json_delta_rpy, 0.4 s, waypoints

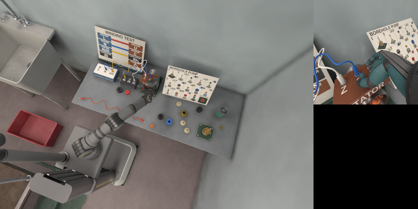R 702 -209 167, 65 56 -50, 67 -75 3, 15, tips 15 20 91, 14 58 92, 5 36 58. Base. Camera 127 -429 1416, 30 9 -95, 34 -94 2

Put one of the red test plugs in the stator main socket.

{"arm": {"position": {"x": -10.2, "y": -8.4, "z": 3.6}, "rotation": {"roll": 0.0, "pitch": 0.1, "yaw": 0.1}, "grip": 0.17, "thumb": {"thumb_x": -0.8, "thumb_y": 1.4, "thumb_z": -0.4}, "index": {"index_x": 0.0, "index_y": 0.9, "index_z": 0.4}, "middle": {"middle_x": 0.0, "middle_y": 0.0, "middle_z": 4.0}}}
